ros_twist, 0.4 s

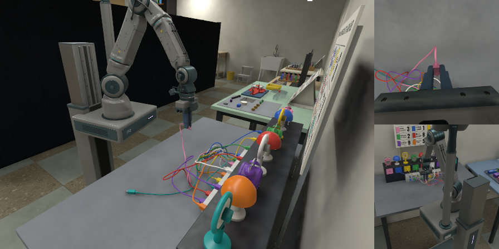R 454 -5 156, 9 -3 -100, 24 97 -1, 12. Camera 729 -751 526, -32 85 -42, 93 37 4

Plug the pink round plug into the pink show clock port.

twist: {linear: {x: 0.144, y: 0.269, z: 0.003}, angular: {x: -0.06, y: -0.22, z: 0.07}}
gripper: {position: 0.000}
